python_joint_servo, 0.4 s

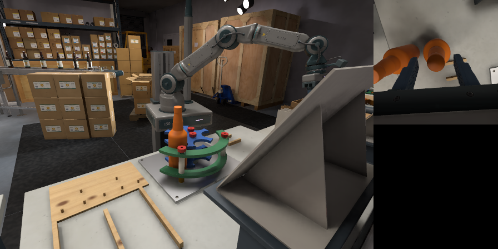R joints -42 47 -5 55 -5 65 34, 624 423 286, 26 3 -97, 12 -99 0, 55. Torso joints 562. Base. Camera 1098 -338 470, -86 36 -36, 38 93 2
arm.servo_j([-0.728, 0.825, -0.086, 0.960, -0.084, 1.134, 0.587])
arm.gripper.move(0.055)
torso.move(0.562)
base.move(0.000, 0.000, 0.000)

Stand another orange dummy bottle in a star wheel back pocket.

arm.servo_j([-0.730, 0.843, -0.086, 1.017, -0.086, 1.060, 0.597])
